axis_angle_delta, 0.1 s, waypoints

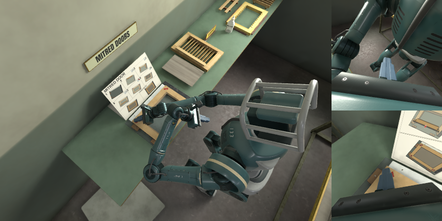R 613 195 34, 57 58 -59, 71 -70 0, 0. L 245 20 251, -61 -54 -58, -66 75 0, 0. Base. Camera 185 455 1131, 26 -35 -90, -79 -62 1

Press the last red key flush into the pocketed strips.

right position: 0.0 -0.3 -1.4; rotation: -0.65 0.73 -0.19 1.7; gripper: 0.0
left position: 0.2 0.1 0.0; rotation: 0.08 0.17 0.98 0.9; gripper: 0.0
base: 0.0 0.0 0.0
